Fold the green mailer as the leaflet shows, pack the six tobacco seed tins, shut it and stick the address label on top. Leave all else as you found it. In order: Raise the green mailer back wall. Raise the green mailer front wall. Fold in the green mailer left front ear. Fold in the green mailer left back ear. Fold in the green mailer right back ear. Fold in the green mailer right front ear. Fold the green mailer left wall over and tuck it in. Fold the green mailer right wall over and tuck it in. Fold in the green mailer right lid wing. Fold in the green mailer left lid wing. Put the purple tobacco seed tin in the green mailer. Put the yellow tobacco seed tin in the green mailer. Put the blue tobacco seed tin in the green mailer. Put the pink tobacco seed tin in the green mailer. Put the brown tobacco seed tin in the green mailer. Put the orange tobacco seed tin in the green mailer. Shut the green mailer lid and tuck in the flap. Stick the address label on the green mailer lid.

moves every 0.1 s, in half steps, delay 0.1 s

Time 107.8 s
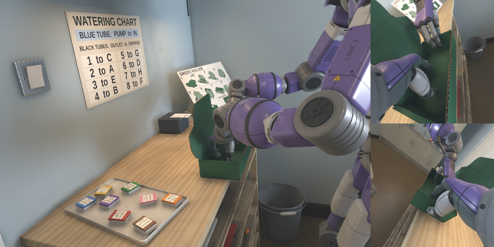C517 R537597484491596475466473410014t515536623i523564626m507564625r490541560e619550515 L523602450500600501519501402043t515480624i524423625m506423625r490460566e560544361

Rt502520492i499488496m499489496 L506522493497500499500
Rt502521492i499487496m500488495r500501499 Lt499507501
R498496501t502522491 Lt499508501
Rt503523490i498486496m499488495
R499500498509500496500t503525489i498486495m499487494 Lt500509501
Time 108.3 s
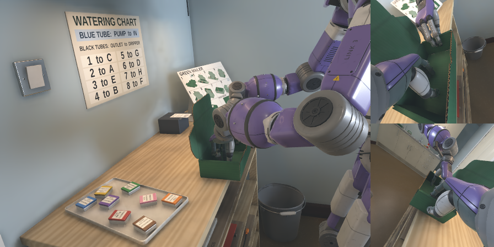C517 R537597484489595471466469411013t516536623i524564626m507564625r490542559e619550514 L523602450500600501519501402043t515481624i524423625m506423625r490460566e560544361

R498506494524500490500 Lt500510501
R497510493533500486500t503526488i498485495m499486494r500500499
R498516494536500488500t503528487 Lt500511501
R499514498520500492500t503529486i497485495
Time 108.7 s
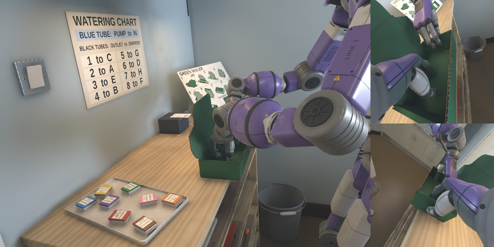C517 R537597483497600493465492407013t516534624i524562625m506562624r490542558e616548515 L523602450500600501519501402043t515481624i523423625m506423625r490460566e560544361

R502512504496500502500t503531485m500487495r500500499 Lt500512501
R501510508483500505500t504533484 Lt500513501
R501506508479500506500
R502502506478500509500t504534483i498483494m499485494 Lt501514501
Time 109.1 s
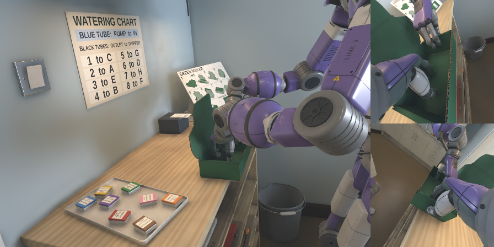C517 R537597483494598482465481408013t516536623i523563625m507563625r490542557e618549515 L523602450500600501519501402043t514481624i523423625m506423625r490460566e560544361

R502500506478500509500
R500498504483500507500t504534482i497481493m499483492r500501499 Lt501514501
Lt501515501i501498500
Rt504535481i497479492m498481491
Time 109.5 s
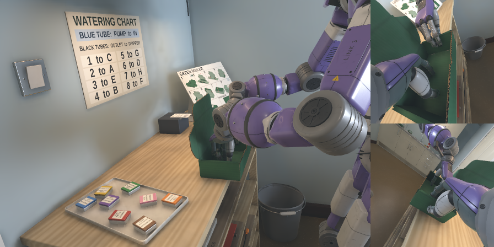C517 R537597484489595471467469411012t516537623i523564626m507564625r490543557e619550515 L523602450500600500519500402044t515482624i524424625m506423625r490460566e560544361

Lt501515501m501499501
Lt501515501m500499500
R499500498509500496500 Lt501516500i499501500
R498506494524500490500
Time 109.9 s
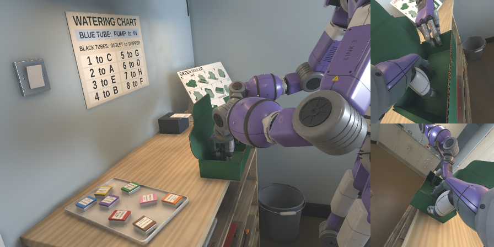C517 R537597484490596474466472410012t515537623i524564626m505564625r490543557e619550515 L523602450500600500519500402045t515482625i524422625m506422625r490460566e559544361

R497510493533500486500 Lt502516500
R497516493535500486500
R498516496520502492500t505536480r500500499 Lm500501500
R501512502498502501500
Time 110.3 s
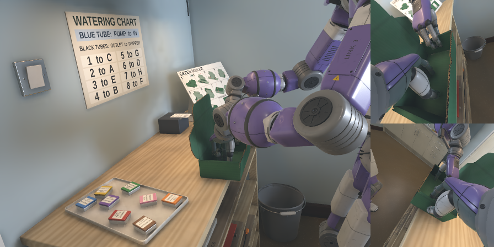C517 R537597483497600493465492407012t515535624i524562625m505562624r490543556e616548516 L523602450500600500519500402048t515485624i523422625m506422625r490460566e560544361

R503510507483500505500t505538479i497483493m501484493
R503506507479500506500
R503504507477500507500 Lt502511500
R502500506477500507500 Lt502509500
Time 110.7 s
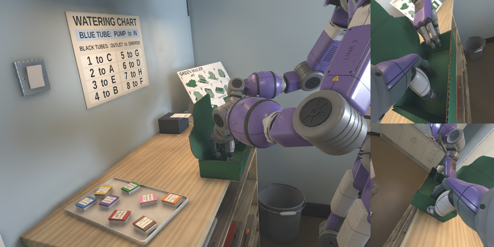C517 R537597484491597476466474410012t515537623i523563625m507563625r490543556e618549515 L523602450500600500519500402051t515488624i524423625m506423625r490460566e559544361

R502498504483500507500i497480493
Lt501507500
Lt501505500
Li501501500
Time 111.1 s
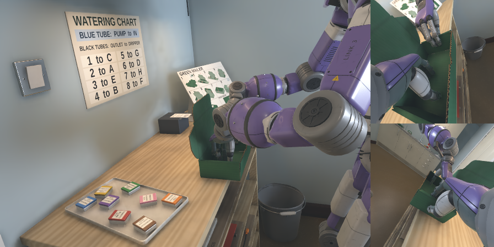C517 R538597484489595471467469411010t515537623i522562626m507562625r490543556e619550515 L523602450500600501519501402052t515489624i524423625m506423625r490460566e560544361

Lt501503501
R497498497506500498500t502519492i499490496m499491496 Lt501501501
R498502494517500493500t500499500i500501500m500501500
R496504491524500490500i500502500m500502500 Lt500500501
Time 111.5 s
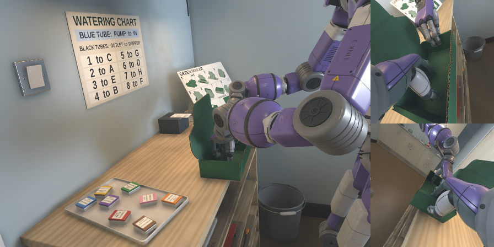C517 R537597484491597477466475409011t515536623i522562625m506562625r490543556e619549515 L523602450500600500519500402051t516488625i525423625m506423625r490460566e560544361

R496508491528500489500t500499500i500503501m500503501 Li499501500
R495510489528500489500t500500499i500503500m500503500 Lt500499500
R496510491528500489500t500500499i500502500m500502500 Lt500499500
R497508493522500491500 Lt500498500m500500501
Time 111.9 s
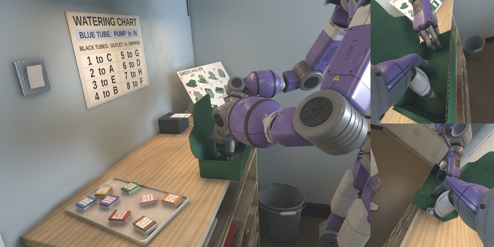C517 R537598482499600496465496406019t515532623i522566626m507566625r490543556e615548516 L523602450500600500519500402050t515487625i524423625m506423625r490460566e559544361

Ri500501500m500501500
R499504498504500498500t501501501i501498500m500499500r500497510 Lt500497500
Rt501506500i501495499m500496499r500498508 Lt499496500
Rt502513497i500492498m499493498r500499504
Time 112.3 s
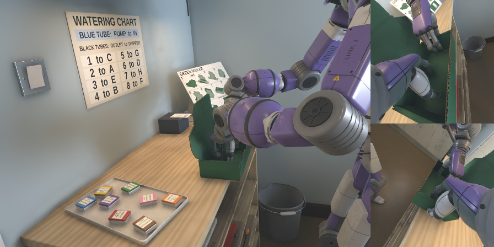C517 R537599482501600502465502406019t515531624i523565626m507565625r490540563e614548515 L523602450500600500519500402049t515487625i524423625m506423625r490460566e560544361

Rt503523491i499488496m499489496r500501498 Lt499495500
R500502500t505535483i498483494m499485493 Lt499494500
Rt505536481i498483493m499485492r500500497
R497500499t505536481i498483493m499485493r500501497 Lt499493499
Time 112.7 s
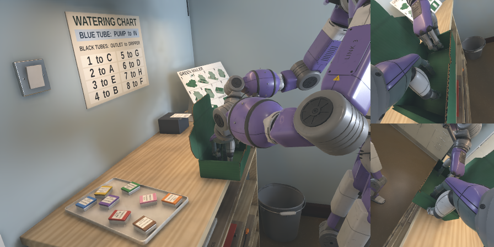C517 R537599483501600502465502406009t515535623i523559624m506559623r490542560e614548515 L523602450500600500519500402049t515487625i524423625m506423625r490460566e560544361

Rt506536481 Lt499492499
Ri498489496m500492497r500501498
R498500496494500500500r500501498 Lt499491499
R499498498484500504500t505535481 Li500500501
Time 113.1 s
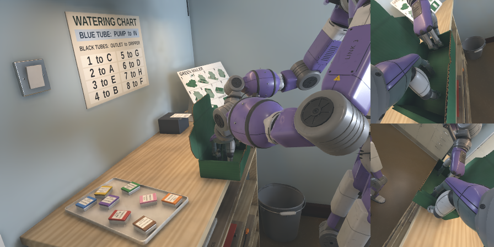C517 R537599483500600501465501406004t515538622i523556623m505556622r490543557e614548516 L523602449500600500519501402049t515487624i524423625m506422625r490460566e560544360

R498498501477500507500m500490496r500500499 Lt499490500
R498498501474500511500i498487494 Lm501501500
R498498501474500511500 Lt500491500
R499498503475502508500
